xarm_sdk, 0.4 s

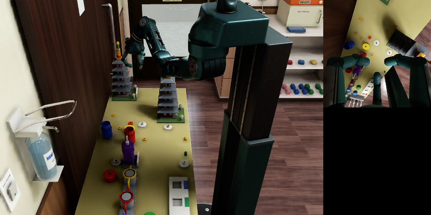R 248 -547 1082, -1 1 -100, -96 27 2, 38, tips 0 -28 137, 23 13 137, -23 13 137. Base. Camera 431 860 1808, -18 -80 -57, -97 23 -1
arm.set_servo_cartesian([248.5, -547.4, 1082.4, 179.1, 0.2, -105.4])
arm.set_gripper_position(217)
arm.move_thumb(0.0, -27.5, 136.5)
arm.move_index(23.3, 13.5, 136.6)
arm.move_middle(-23.3, 13.5, 136.5)
base.move(0.0, 0.0, 0.0)

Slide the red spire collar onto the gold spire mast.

arm.set_servo_cartesian([299.3, -540.8, 1039.7, 180.0, 0.2, -91.3])
arm.move_thumb(0.0, -27.2, 136.5)
arm.move_index(23.5, 13.4, 136.5)
arm.move_middle(-23.5, 13.4, 136.4)
